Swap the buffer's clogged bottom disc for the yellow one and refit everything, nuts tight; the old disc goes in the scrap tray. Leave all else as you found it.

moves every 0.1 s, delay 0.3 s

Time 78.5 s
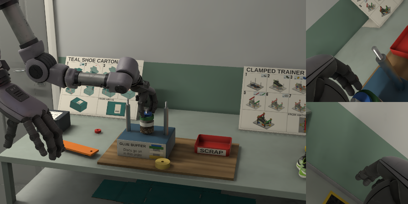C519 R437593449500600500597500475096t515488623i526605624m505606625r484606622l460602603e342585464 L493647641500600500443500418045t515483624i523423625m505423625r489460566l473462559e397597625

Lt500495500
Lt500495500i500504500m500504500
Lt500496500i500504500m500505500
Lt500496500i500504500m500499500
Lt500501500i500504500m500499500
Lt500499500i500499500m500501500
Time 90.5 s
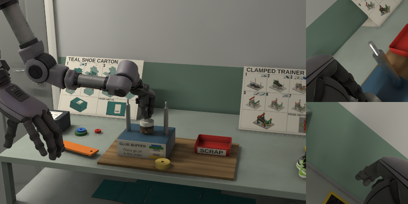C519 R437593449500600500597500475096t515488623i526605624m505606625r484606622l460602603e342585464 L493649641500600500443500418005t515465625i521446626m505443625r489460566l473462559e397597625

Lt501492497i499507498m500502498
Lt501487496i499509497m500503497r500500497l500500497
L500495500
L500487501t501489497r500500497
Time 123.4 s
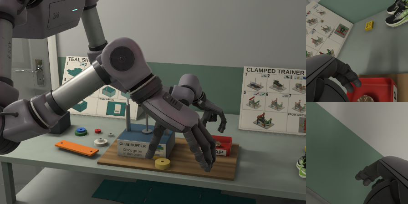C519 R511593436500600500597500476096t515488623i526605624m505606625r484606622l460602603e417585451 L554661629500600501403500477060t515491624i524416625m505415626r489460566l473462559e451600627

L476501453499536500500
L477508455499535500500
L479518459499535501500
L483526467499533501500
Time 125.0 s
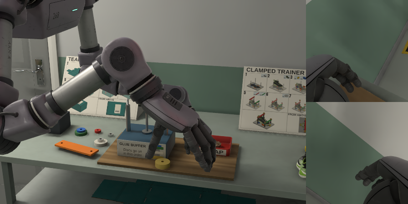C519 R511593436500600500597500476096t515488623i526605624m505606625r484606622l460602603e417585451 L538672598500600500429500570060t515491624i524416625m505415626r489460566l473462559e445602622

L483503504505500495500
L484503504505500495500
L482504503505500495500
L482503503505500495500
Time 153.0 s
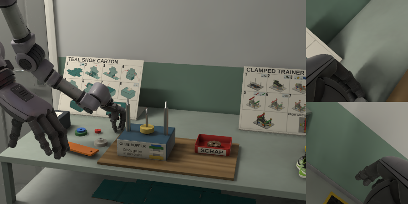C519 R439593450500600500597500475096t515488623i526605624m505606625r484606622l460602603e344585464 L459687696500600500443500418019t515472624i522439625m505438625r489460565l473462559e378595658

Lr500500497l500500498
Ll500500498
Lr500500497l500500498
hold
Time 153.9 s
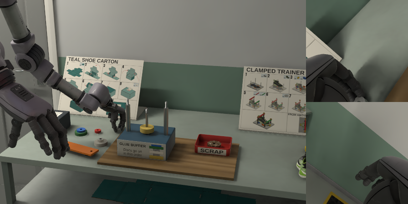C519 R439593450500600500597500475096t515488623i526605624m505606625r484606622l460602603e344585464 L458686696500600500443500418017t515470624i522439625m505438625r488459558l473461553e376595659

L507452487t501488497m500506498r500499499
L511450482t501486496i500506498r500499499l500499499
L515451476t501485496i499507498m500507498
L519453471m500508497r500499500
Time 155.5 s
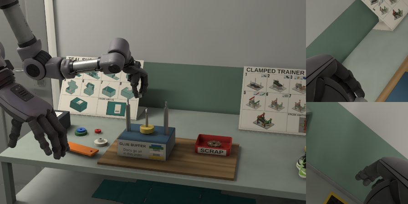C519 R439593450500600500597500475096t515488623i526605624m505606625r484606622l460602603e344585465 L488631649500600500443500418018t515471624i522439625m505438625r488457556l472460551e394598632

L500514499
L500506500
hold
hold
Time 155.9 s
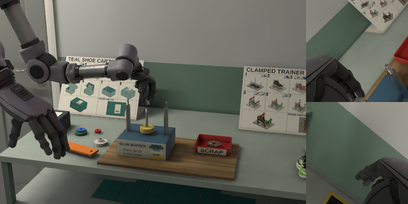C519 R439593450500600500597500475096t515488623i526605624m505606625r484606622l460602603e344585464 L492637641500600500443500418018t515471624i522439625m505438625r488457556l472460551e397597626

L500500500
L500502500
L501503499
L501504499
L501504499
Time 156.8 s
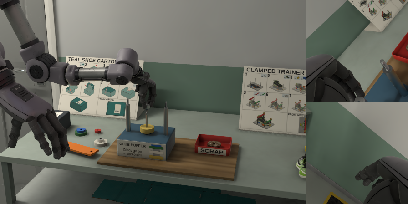C519 R439593450500600500597500475096t515488623i526605624m505606625r484606622l460602603e344585464 L493639640500600500443500418018t515471624i522439625m505438625r488457556l472460551e397597626

L500504500
L500505500
L500505500
L500505500
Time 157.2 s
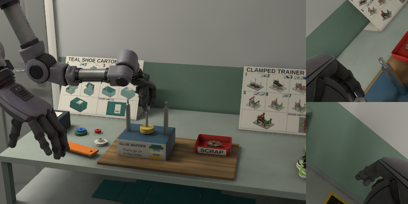C519 R439593450500600500597500475096t515488623i526605624m505606625r484606622l460602603e344585464 L493641640500600500443500418018t515471624i522439625m505438625r488457556l472460551e397598626

L500505500
L500505500
L500505500
L500505500
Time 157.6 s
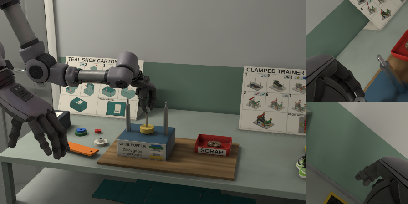C519 R439593450500600500597500475096t515488623i526605624m505606625r484606622l460602603e344585464 L493642640500600500443500418018t515471624i522439625m505438625r488457556l472460551e397598625

L500505500
L500505500
hold
hold
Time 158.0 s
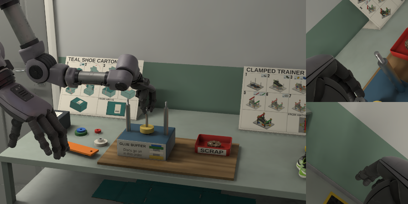C519 R439593450500600500597500475096t515488623i526605624m505606625r484606622l460602603e344585464 L493645640500600500443500418018t515471624i522439625m505438625r488457556l472460551e397598625

hold
L500508500
L500517500
L499523500
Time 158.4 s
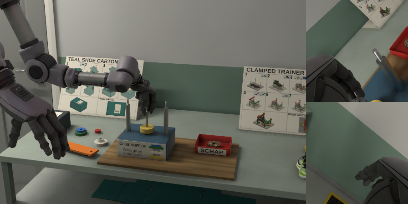C519 R439593450500600500597500475096t515488623i526605624m505606625r484606622l460602603e344585464 L493646640500600500443500418018t515471624i522439625m505437625r488457556l472460551e397598625

L500524500
L500522500
L500518500
L500510500
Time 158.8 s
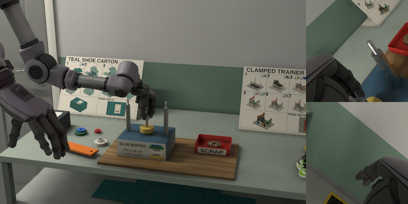C519 R439593450500600500597500475096t515488623i526605624m505606625r484606622l460602603e344585464 L493654640500600500443500418018t515471624i522439625m505437625r488457556l472460551e397597625

hold
hold
hold
Lt500495499i500502499m500503499
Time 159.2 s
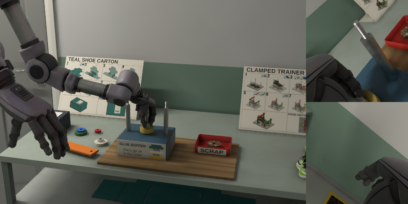C519 R439593450500600500597500475096t515488623i526605624m505606625r484606622l460602603e344585464 L493659640500600500443500418018t515471624i522439625m505437625r488457556l472460551e398597624

Lt500501500i500501500m500501500
Li500499500m500499500
hold
Lt500501500i500499500m500499500
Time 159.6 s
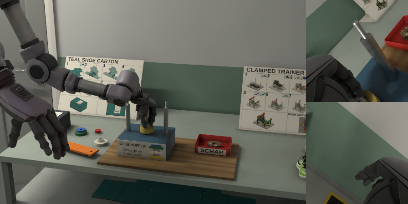C519 R439593450500600500597500475096t515488623i526605624m505606625r484606622l460602603e344585464 L493659640500600500443500418018t515471624i522438625m505437625r488457556l472460551e398597624

Li500498500m500498500
Lt500505500i500495500m500494500
Lt500508500i501490500m500491500r500502504l500501504
Lt500510500i501488500m500489500r500501505
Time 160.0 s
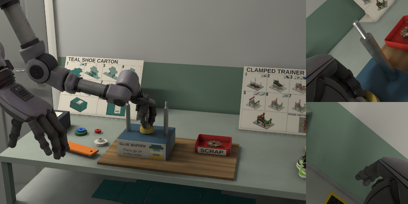C519 R439593450500600500597500475096t515488623i526605624m505606625r484606622l460602603e344585464 L493659640500600500443500418022t515473624i522437625m505436626r488457556l472460551e398597624

Lt500511500i501488500m500489500r500501505l500501504
Lt500511500i501488500m500489500r500501506l500501504
Li501491500m500492500l500501504
Lr500501504l500501504
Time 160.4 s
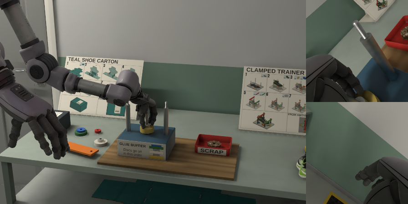C519 R439593450500600500597500475096t515488623i526605624m505606625r484606622l460602603e344585464 L493659640500600500443500418044t515483624i523425625m505424626r488458560l472461555e398597624

Ll500501502
Ll500501501
hold
L500495500
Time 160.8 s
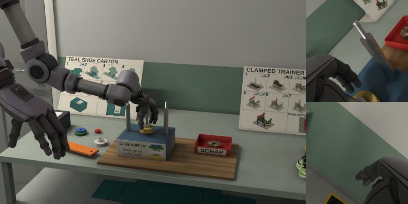C519 R439593450500600500597500475096t515488623i526605624m505606625r484606622l460602603e344585464 L493659640500600500443500418060t514491624i524416625m505416626r489460565l473462559e398597624

L500485500
L500474500
L500464500
L500459500
L500456500
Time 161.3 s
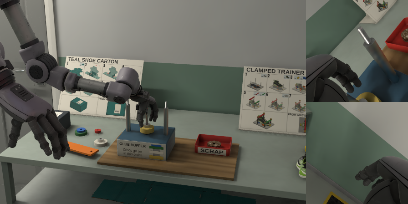C519 R439593450500600500597500475096t515488623i526605624m505606625r484606622l460602603e344585464 L493653640500600500443500418060t514491624i524416625m505416626r489460566l473462559e397598625

L494456503
L484457507
L470468513
L458487517
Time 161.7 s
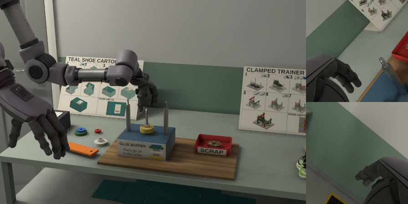C519 R439593450500600500597500475096t515488623i526605624m505606625r484606622l460602603e344585464 L491633641500600500443500418060t514491624i524416625m505416626r489460566l473462559e396598626

L450505521
L450519520
L452529520
L456535518
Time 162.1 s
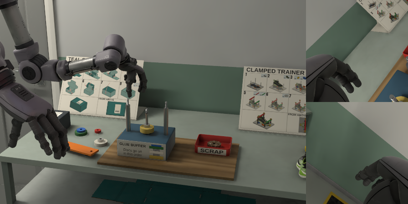C519 R439593450500600500597500475096t515488623i526605624m505606625r484606622l460602603e344585464 L477628647500600500443500418060t514491624i524416625m505416626r489460566l473462559e383601635

L461540516
L464544515
L467548514
L472549512
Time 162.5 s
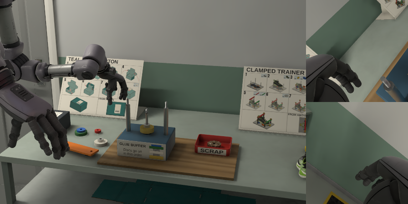C519 R439593450500600500597500475096t515488623i526605624m505606625r484606622l460602603e344585464 L456644655500600500443500418060t514491624i524416625m505416626r489460566l473462559e363600644

L478552509
L484552506
L489547504
L494537502
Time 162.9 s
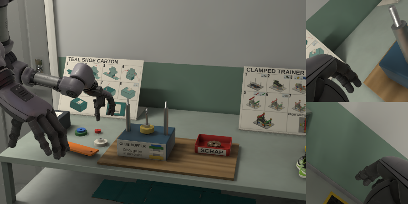C519 R439593450500600500597500475096t515488623i526605624m505606625r484606622l460602603e344585464 L446662659500600500443500418060t514491624i524416625m505416626r489460566l473462559e352598647

L498524500
L500510500
hold
hold
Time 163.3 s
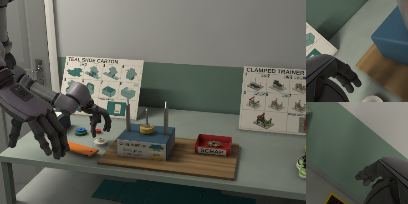C519 R439593450500600500597500475096t515488623i526605624m505606625r484606622l460602603e344585464 L443678660500600500443500418060t514491624i524416625m505416626r489460566l473462559e353599644

hold
L501503500
L501507499
L501512499
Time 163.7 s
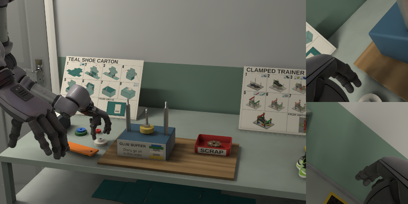C519 R439593450500600500597500475096t515488623i526605624m505606625r484606622l460602603e344585464 L443678660500600500443500418060t514491624i524416625m505416626r489460566l473462559e353599644

L500516499
L499517500
L500515500
L500509500
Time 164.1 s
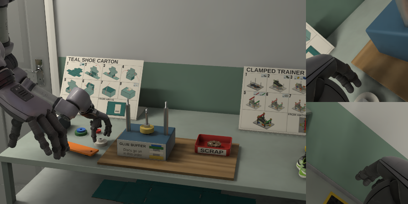C519 R439593450500600500597500475096t515488623i526605624m505606625r484606622l460602603e344585464 L443684660500600500443500418060t514491624i524416625m505416626r489460566l473462559e355600643

hold
hold
hold
Lt501496500i500503500m500504500
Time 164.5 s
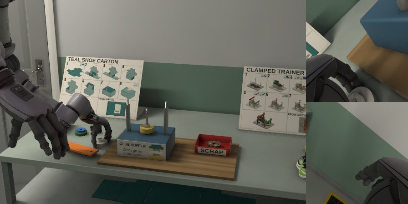C519 R439593450500600500597500475096t515488623i526605624m505606625r484606622l460602603e344585464 L443687660500600500443500418060t514491624i524416625m505416626r489460566l473462559e357600641

Lt501495500i500505500m500505500
Lt500495500m500505500
Lt500495500i500505500m500506500
Lt500496500i500505500m500506500
Lt500501500i500505500m500501500
Lt500500499i500501500m500501499
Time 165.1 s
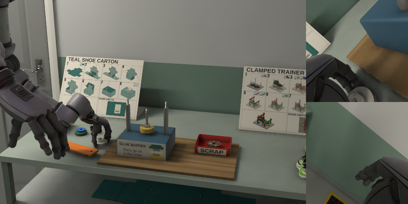C519 R439593450500600500597500475096t515488623i526605624m505606625r484606622l460602603e344585464 L443687660500600500443500418051t515487624i523420625m505421626r489460566l473462559e357600641

Lt500493500i500501500m500503499
Lt501486498i500503499m500506498r500500497l500500498
Lt501483498i500506499m500508498
L500495500t501485498r500500497l500500497
L500485500i499508499m500510498r500500497
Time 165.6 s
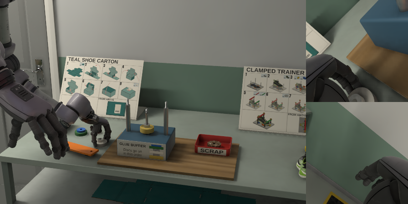C519 R439593450500600500597500475096t515488623i526605624m505606625r484606622l460602603e344585464 L443687660500600500443500418049t515487624i523423626m505422625r489460566l473462559e357600641

L501473500l500500498
L502461499r500500497l500500498
L504451498
L507446498t501485498m500509498r500499497l500500498
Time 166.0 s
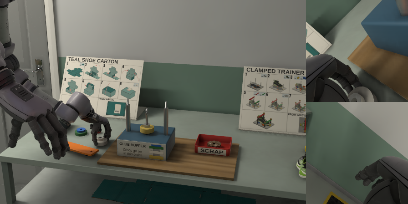C519 R439593450500600500597500475096t515488623i526605624m505606625r484606622l460602603e344585464 L443681660500600500443500418047t515485624i523423625m505423625r489459561l473462556e354600643

L511442497
L515442495r500499498l500499498
L518444493
L522445491r500499498l500499498
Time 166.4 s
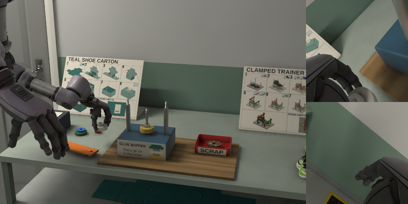C519 R439593450500600500597500475096t515488623i526605624m505606625r484606622l460602603e344585464 L446660659500600500443500418047t515485624i523424625m505423625r488459558l473462554e351598647

L526447489
L531449488
L534455487r500499500l500499499
L539458484
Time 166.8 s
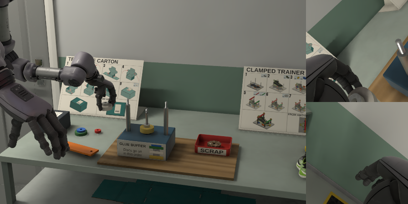C519 R439593450500600500597500475096t515488623i526605624m505606625r484606622l460602603e344585464 L455637656500600500443500418047t515485624i523424625m505423625r488458556l473461552e360599648

L543466482
L548474480
L549491481
L548510481
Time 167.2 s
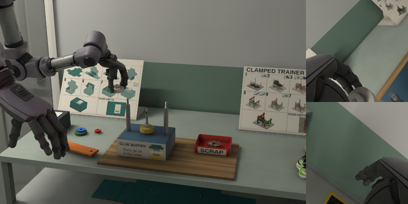C519 R439593450500600500597500475096t515488623i526605624m505606625r484606622l460602603e344585464 L470620649500600500443500418047t515485624i523424625m505423625r488457556l472460551e380600639

L539529484
L526542489
L513546494
L505538498
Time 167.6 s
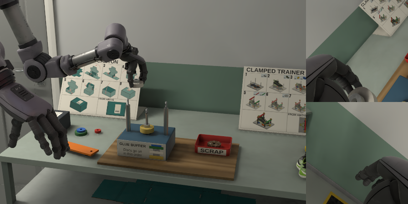C519 R439593450500600500597500475096t515488623i526605624m505606625r484606622l460602603e344585465 L489621642499600500443500418047t515485624i523424625m505423625r488457556l472460551e397597628

L500524500
hold
L499503500
hold
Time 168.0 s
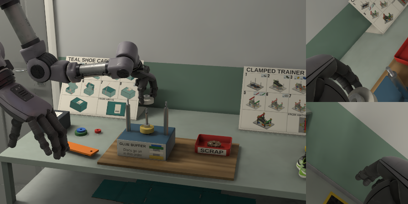C519 R439593450500600500597500475096t515488623i526605624m505606625r484606622l460602603e344585464 L493635641499600500443500418047t515485624i523424625m505423625r488457556l472460551e398597626

hold
L500501501
L501503501
L501504500
L500504500
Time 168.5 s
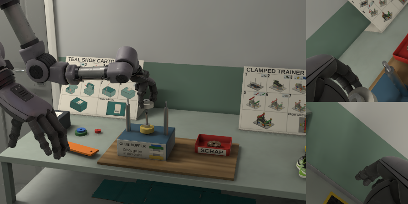C519 R439593450500600500597500475096t515488623i526605624m505606625r484606622l460602603e344585464 L493637641500600500443500418047t515485624i523424625m505423625r488457556l472460551e397598626

L500504500
L500504500
L500503500
L500503500
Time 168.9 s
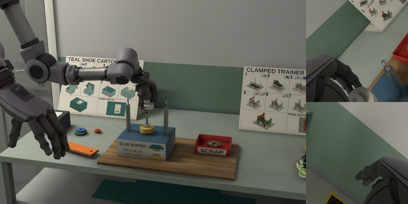C519 R439593450500600500597500475096t515488623i526605624m505606625r484606622l460602603e344585464 L493639641500600500443500418047t515485624i523424625m505423625r488457556l472460551e397598626

L500504500
L500504500
L500504500
L500505500
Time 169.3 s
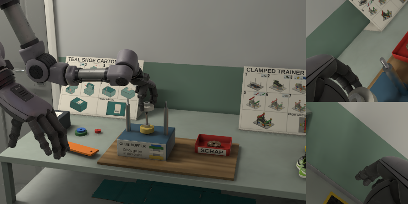C519 R439593450500600500597500475096t515488623i526605624m505606625r484606622l460602603e344585464 L493640641500600500443500418047t515485624i523424625m505423625r488457556l472460551e397598626

L500506500
L500505500
L500505500
L500505500
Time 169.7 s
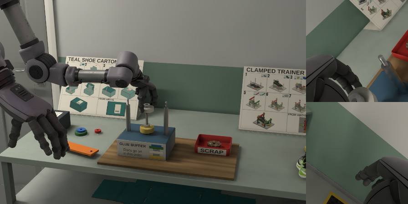C519 R439593450500600500597500475096t515488623i526605624m505606625r484606622l460602603e344585464 L493642641500600500443500418047t515485624i523424625m505423625r488457556l472460551e397598626

L500505500
L500504500
L500504500
L500502500
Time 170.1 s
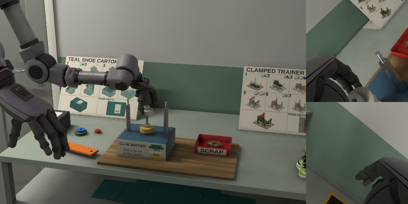C519 R439593450500600500597500475096t515488623i526605624m505606625r484606622l460602603e344585464 L493644641500600500443500418047t515485624i523424625m505423625r488457556l472460551e397598626

hold
hold
L500506500
L500513500
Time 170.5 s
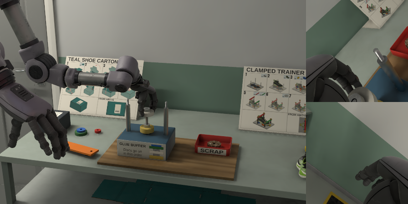C519 R439593450500600500597500475096t515488623i526605624m505606625r484606622l460602603e344585464 L493646641500600500443500418047t515485624i523424625m505423625r488457556l472460551e397598626

L500519500
L500520500
L500517500
L500513500
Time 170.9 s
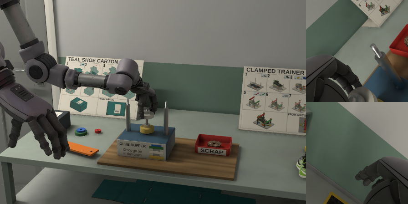C519 R439593450500600500597500475096t515488623i526605624m505606625r484606622l460602603e344585464 L493651641500600500443500418047t515485624i523424625m505423625r488457556l472460551e397598625

L500507500
L500503500
hold
hold
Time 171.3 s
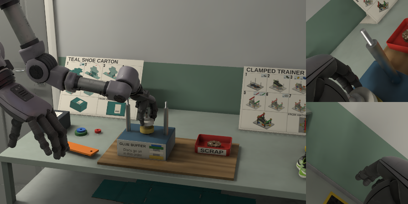C519 R439593450500600500597500475096t515488623i526605624m505606625r484606622l460602603e344585464 L493656641500600500443500418047t515485624i523424625m505423625r488457556l472460551e397597625

Lt500492499i500503499m500504499
Lt500501500i500501500m500501500
Li500499500m500499500
hold
Lt501500500i500499500m500499500
Lt500501500i500498500m500498500
Lt500505500i500495500m500495500
Lt500505500i501494500m500494500r500502504l500501504
Lt500503500r500501505l500501505
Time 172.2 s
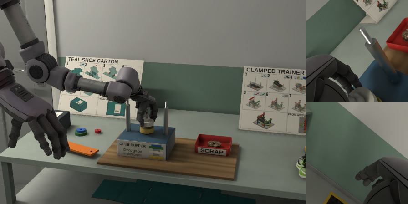C519 R439593450500600500597500475096t515488623i526605624m505606625r484606622l460602603e344585464 L493656641500600500443500418052t515488624i523421625m505421626r488457556l472460551e397597625

Lt501500500r500501505l500501506
L500495500t500499500r500501505l500501505
L500485500r500501505
L500474500r500501504l500501502
